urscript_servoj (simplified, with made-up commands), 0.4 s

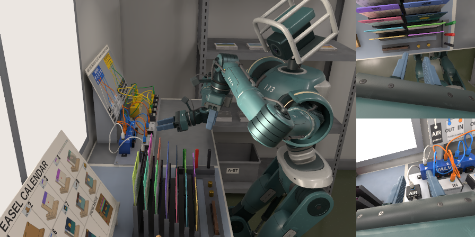R joints 66 46 -95 127 -13 -83 -84, 510 -153 157, 96 -3 -26, -3 -100 0, 45. L joints 117 53 -82 128 113 -97 -121, 332 167 318, 17 -6 -98, -34 -94 0, 32. Torso joints 381. Base. Camera 472 1217 807, -3 -91 -41, -100 2 2
right: servoj([1.1504, 0.8057, -1.6663, 2.2161, -0.2216, -1.4543, -1.4649])
right: rq_move(151)
left: servoj([2.0426, 0.9192, -1.4372, 2.2379, 1.9637, -1.6852, -2.1192])
left: rq_move(181)
set_torso([0.381])
set_base([0.000, 0.000, 0.0000])

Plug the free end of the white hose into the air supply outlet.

right: servoj([1.2260, 0.8950, -1.6361, 2.3354, -0.1303, -1.4758, -1.5079])
right: rq_move(114)
